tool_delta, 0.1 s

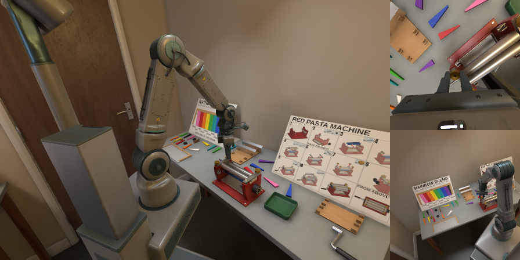R 106 467 760, -1 100 1, -1 1 -100, 23. Base. Camera 1371, -5 38 92, 99 13 0

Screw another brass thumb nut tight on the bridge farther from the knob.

R500500500500500490477 B500500500
